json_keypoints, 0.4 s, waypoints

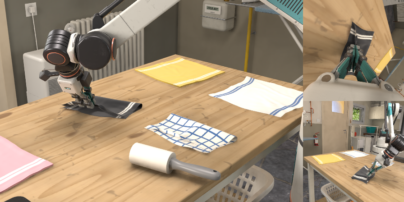R 706 320 34, 25 -51 -83, 32 -76 56, 2. Camera -270 1100 549, 62 -68 -38, -74 -67 0
{"arm": {"points": [676.7, 381.2, 132.9, 702.7, 328.5, 27.7, 709.6, 311.9, 40.0]}}

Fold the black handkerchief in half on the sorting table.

{"arm": {"points": [676.8, 380.9, 132.7, 700.0, 335.2, 22.4, 712.6, 304.7, 44.9]}}
